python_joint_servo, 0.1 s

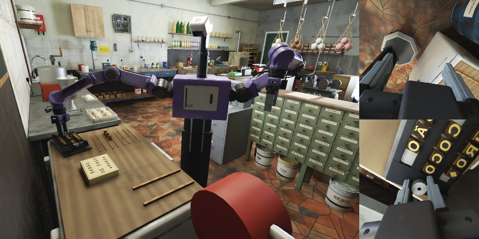R joints 154 65 -51 52 9 -72 -137, 240 -806 61, 1 0 -100, 100 -3 1, 29. L joints 170 56 36 112 -10 -118 138, 400 290 338, 1 0 -100, 87 -50 1, 94. Torso joints 754. Base. Camera 1220 -46 562, -93 -6 -36, -8 100 3
right.servo_j([2.691, 1.128, -0.890, 0.912, 0.156, -1.256, -2.392])
right.gripper.move(0.029)
left.servo_j([2.969, 0.972, 0.626, 1.947, -0.175, -2.063, 2.406])
left.gripper.move(0.094)
torso.move(0.754)
base.move(0.000, 0.000, 0.000)

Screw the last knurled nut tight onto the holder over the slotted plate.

right.servo_j([2.690, 1.127, -0.889, 0.910, 0.157, -1.260, -2.389])
right.gripper.move(0.000)
